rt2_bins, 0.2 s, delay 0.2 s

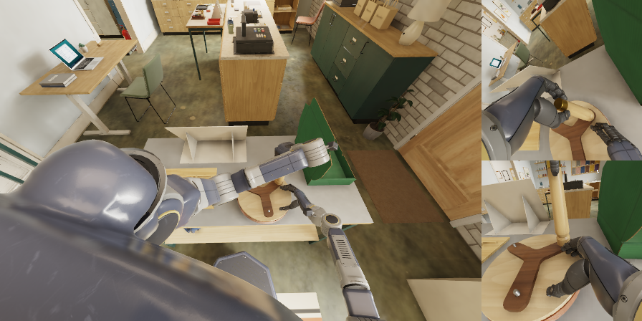R 479 31 80, -17 69 -70, 91 38 15, 88, tips 16 -4 124, 21 98 125, 4 99 125, -12 99 122, -28 99 105. L 554 88 259, 1 0 -100, -67 -74 0, 19, tips 15 -30 124, 23 -64 125, 7 -64 125, -10 -43 57, -20 -38 54. Base. Head 32 54. Camera 116 38 827, 49 31 -82, 53 -85 -1

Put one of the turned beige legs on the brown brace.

0 128 128 128 128 128 128 61 128 128 128 128 128 128 128 128 128 128 128 128 128 128 128 128 128 127 130 127 165 245 128 128 128 128 128 128 128 128 128 128 128 128 128 128 128 128 128 128 128 128
